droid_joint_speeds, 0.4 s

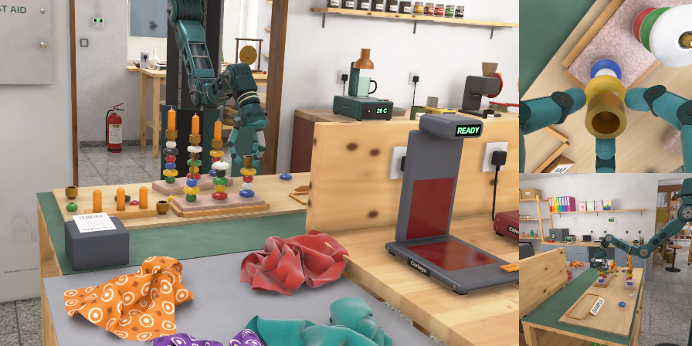R joints -31 38 78 8 -76 169, 548 301 151, 0 1 -100, -73 -68 0, 39, tips 0 -28 152, 24 14 152, -24 14 152. Torso joints 775. Base. Camera 2102 446 525, -96 -7 -26, -9 99 6

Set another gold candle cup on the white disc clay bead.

[0.06, 0.07, 0.24, 0.01, -0.32, 0.00, 0.71, 0.000, -0.004, 0.000, 0.004, 0.003, 0.000, -0.004, 0.003, 0.000, 0.000, 0.000, 0.000, 0.000]
